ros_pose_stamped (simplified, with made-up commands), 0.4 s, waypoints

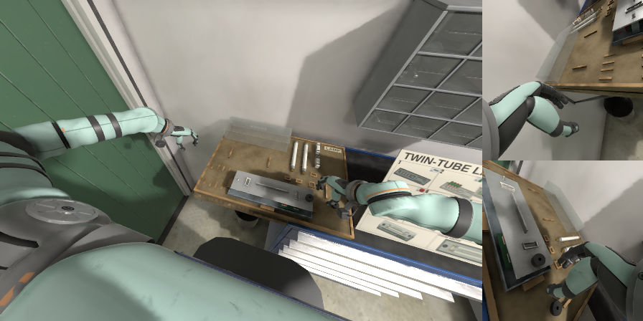R 375 -165 1068, 0 2 -100, 88 47 1, 42, tips 12 12 104, 20 67 106, 6 67 105. L 442 380 1058, 0 -1 -100, -82 57 0, 37, tips 13 -14 105, 20 -64 105, 6 -64 105. Base. Head 18 52. Camera 65 25 1560, 58 19 -79, 31 -95 0
right_pose: {position: {x: 0.3752, y: -0.1647, z: 1.0681}, orientation: {x: -0.516, y: -0.857, z: -0.009, w: 0.008}}
right_gripper: {position: 0.0421}
right_thumb: {thumb_x: 0.0124, thumb_y: 0.0122, thumb_z: 0.1044}
right_index: {index_x: 0.0199, index_y: 0.0670, index_z: 0.1057}
right_middle: {middle_x: 0.0058, middle_y: 0.0668, middle_z: 0.1052}
left_pose: {position: {x: 0.4417, y: 0.3804, z: 1.0580}, orientation: {x: 0.462, y: -0.887, z: 0.003, w: 0.001}}
left_gripper: {position: 0.0374}
left_thumb: {thumb_x: 0.0129, thumb_y: -0.0142, thumb_z: 0.1048}
left_index: {index_x: 0.0199, index_y: -0.0641, index_z: 0.1054}
left_middle: {middle_x: 0.0057, middle_y: -0.0643, middle_z: 0.1052}
base: {forward: 0.0000, left: 0.0000, turn_left: 0.000}
head: {pan: 0.315, tilt: 0.908}

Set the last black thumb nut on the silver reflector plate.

right_pose: {position: {x: 0.3902, y: -0.2237, z: 1.0384}, orientation: {x: -0.606, y: -0.795, z: -0.002, w: 0.001}}
right_gripper: {position: 0.0425}
right_thumb: {thumb_x: 0.0125, thumb_y: 0.0116, thumb_z: 0.1044}
right_index: {index_x: 0.0199, index_y: 0.0672, index_z: 0.1058}
right_middle: {middle_x: 0.0058, middle_y: 0.0669, middle_z: 0.1052}
left_pose: {position: {x: 0.4414, y: 0.3796, z: 1.0584}, orientation: {x: 0.462, y: -0.887, z: 0.003, w: 0.001}}
left_gripper: {position: 0.0378}
left_thumb: {thumb_x: 0.0130, thumb_y: -0.0140, thumb_z: 0.1048}
left_index: {index_x: 0.0200, index_y: -0.0641, index_z: 0.1053}
left_middle: {middle_x: 0.0057, middle_y: -0.0644, middle_z: 0.1052}
base: {forward: 0.0000, left: 0.0002, turn_left: 0.000}
head: {pan: 0.314, tilt: 0.908}
